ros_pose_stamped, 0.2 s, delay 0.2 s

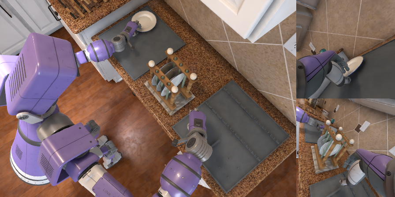R 497 -380 227, 14 10 -98, 79 59 17, 33, tips 15 23 124, 23 71 126, 6 71 125, -10 40 66. L 735 281 34, 55 22 -81, -75 -29 -59, 18, tips 15 -30 124, 24 -63 125, 6 -64 125, -10 -41 66. Base. Camera 250 -430 1118, 19 27 -94, 74 -67 -5
right_pose: {position: {x: 0.4973, y: -0.3804, z: 0.2269}, orientation: {x: 0.448, y: 0.890, z: 0.078, w: 0.039}}
right_gripper: {position: 0.0329}
right_thumb: {thumb_x: 0.0152, thumb_y: 0.0228, thumb_z: 0.1241}
right_index: {index_x: 0.0234, index_y: 0.0705, index_z: 0.1257}
right_middle: {middle_x: 0.0065, middle_y: 0.0710, middle_z: 0.1251}
right_ring: {ring_x: -0.0098, ring_y: 0.0402, ring_z: 0.0657}
left_pose: {position: {x: 0.7349, y: 0.2811, z: 0.0338}, orientation: {x: -0.786, y: 0.536, z: -0.173, w: 0.256}}
left_gripper: {position: 0.0180}
left_thumb: {thumb_x: 0.0149, thumb_y: -0.0303, thumb_z: 0.1242}
left_index: {index_x: 0.0239, index_y: -0.0631, index_z: 0.1253}
left_middle: {middle_x: 0.0065, middle_y: -0.0635, middle_z: 0.1254}
left_ring: {ring_x: -0.0102, ring_y: -0.0405, ring_z: 0.0656}
base: {forward: 0.0000, left: 0.0000, turn_left: 0.000}

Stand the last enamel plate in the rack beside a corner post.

right_pose: {position: {x: 0.4973, y: -0.3805, z: 0.2269}, orientation: {x: 0.448, y: 0.890, z: 0.078, w: 0.039}}
right_gripper: {position: 0.0331}
right_thumb: {thumb_x: 0.0153, thumb_y: 0.0226, thumb_z: 0.1241}
right_ring: {ring_x: -0.0098, ring_y: 0.0402, ring_z: 0.0658}
left_pose: {position: {x: 0.7457, y: 0.2868, z: 0.0304}, orientation: {x: -0.786, y: 0.536, z: -0.173, w: 0.256}}
left_gripper: {position: 0.0182}
left_thumb: {thumb_x: 0.0150, thumb_y: -0.0302, thumb_z: 0.1242}
left_index: {index_x: 0.0239, index_y: -0.0632, index_z: 0.1253}
left_middle: {middle_x: 0.0065, middle_y: -0.0641, middle_z: 0.1253}
left_ring: {ring_x: -0.0102, ring_y: -0.0405, ring_z: 0.0657}
base: {forward: 0.0000, left: -0.0002, turn_left: 0.000}
